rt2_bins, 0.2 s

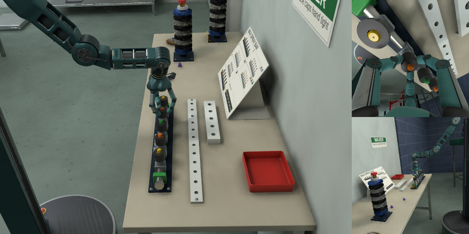R 529 -118 110, -1 -22 -98, -2 -98 22, 33, tips 0 -27 151, 20 12 152, -21 12 152. Base. Camera 143 -1209 895, 31 76 -58, 92 -40 -3

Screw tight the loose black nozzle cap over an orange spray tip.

0 128 128 128 128 127 43 224 128 128 128 128 128 128 129 129 128 128 128 128
